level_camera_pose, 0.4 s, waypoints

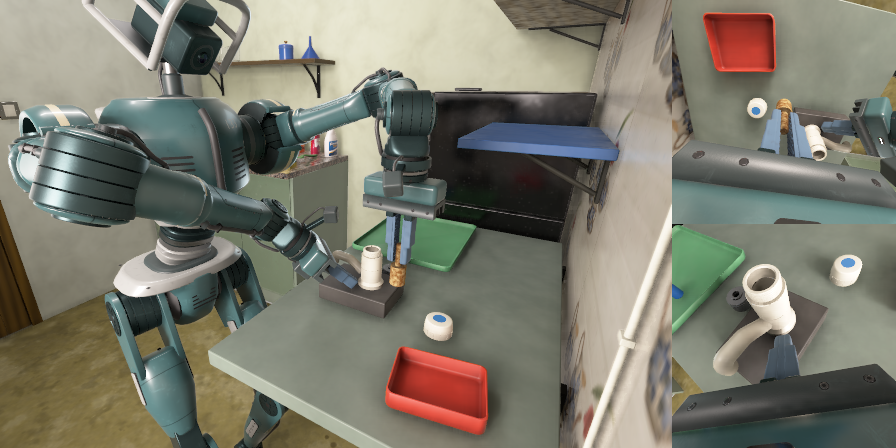R 29 359 617, 72 68 17, 23 -1 -97, 0. L 100 241 498, 0 100 0, -83 0 56, 10. Base. Camera 1308, 0 36 93, 100 0 0
R507590404572568517523499403000 L525560375500600500417500556010 B500500500

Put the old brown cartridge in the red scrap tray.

R507594404569570516523500403000 L530571353500600499417501556000 B499500500
